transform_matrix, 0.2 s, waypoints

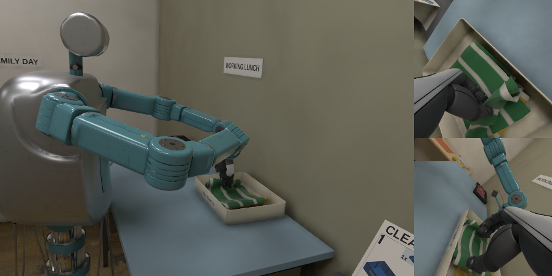R 511 -71 172, 13 25 -96, 3 97 25, 55, tips 15 12 124, 21 82 125, 4 82 125. L 581 131 60, 2 48 -87, -22 86 47, 0, tips 15 -36 125, 20 -52 126, 8 -51 127. Base. Camera 223 -1057 551, 22 94 -24, 97 -22 5
right matrix: -0.991 0.026 0.132 0.511 0.059 0.967 0.249 -0.071 -0.121 0.254 -0.960 0.172; gripper: 0.055; thumb: 0.015 0.012 0.124; index: 0.021 0.082 0.125; middle: 0.004 0.082 0.125
left matrix: -0.975 -0.221 0.023 0.581 -0.182 0.855 0.485 0.131 -0.127 0.468 -0.874 0.060; gripper: 0.000; thumb: 0.015 -0.036 0.125; index: 0.020 -0.052 0.126; middle: 0.008 -0.051 0.127
base: 0.000 0.000 0.000

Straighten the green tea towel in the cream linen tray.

right matrix: -0.991 0.026 0.132 0.511 0.059 0.967 0.249 -0.071 -0.121 0.254 -0.959 0.172; middle: 0.004 0.083 0.125
left matrix: -0.976 -0.217 0.016 0.581 -0.179 0.843 0.508 0.132 -0.123 0.493 -0.861 0.061; thumb: 0.019 -0.067 0.112; index: 0.020 -0.033 0.117; middle: 0.005 -0.039 0.120
